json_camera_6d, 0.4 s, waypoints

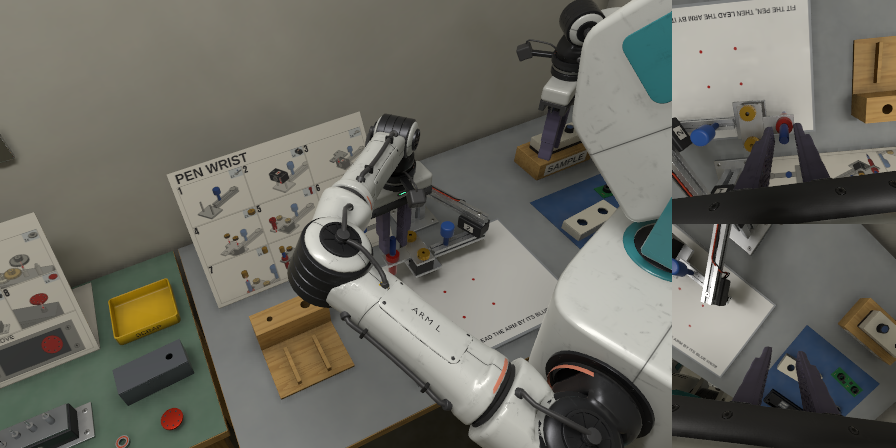R 433 -156 1042, 8 70 71, 58 -61 53, 36. L 111 36 1003, 6 68 73, -89 38 -27, 29. Base. Camera 888, -8 -69 -71
{"right": {"position": [0.433, -0.156, 1.042], "rotation": [-0.809, -0.370, 0.456, 0.582, -0.614, 0.534], "gripper": 0.036}, "left": {"position": [0.111, 0.036, 1.003], "rotation": [0.461, 0.629, -0.627, -0.885, 0.376, -0.274], "gripper": 0.029}, "base": [0.000, 0.000, 0.000]}

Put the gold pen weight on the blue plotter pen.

{"right": {"position": [0.425, -0.155, 1.048], "rotation": [-0.861, -0.309, 0.403, 0.501, -0.647, 0.575], "gripper": 0.046}, "left": {"position": [0.110, 0.028, 0.995], "rotation": [0.460, 0.629, -0.626, -0.885, 0.376, -0.273], "gripper": 0.028}, "base": [0.000, 0.000, 0.000]}
